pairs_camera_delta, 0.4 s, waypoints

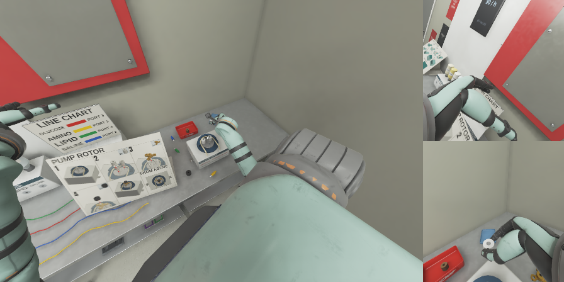R 6 -105 741, -58 10 81, 58 -64 50, 8, tips 14 24 104, 13 52 105, 6 38 53. L -397 -77 317, 9 -63 77, 99 1 -11, 81, tips 13 10 103, 18 -89 104, 3 -89 105. Base. Head -45 52. Camera 725, 0 -62 -79

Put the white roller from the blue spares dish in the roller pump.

R: position x=-12 y=+83 z=-19 rotation rx=-0.4 ry=-0.1 rz=+0.4 grip=-8 thumb thumb_x=+1 thumb_y=+11 thumb_z=-3 index index_x=+2 index_y=-11 index_z=-3 middle middle_x=+0 middle_y=+0 middle_z=+0 | L: position x=+0 y=+0 z=+0 | head pan=+0.1 tilt=-0.1
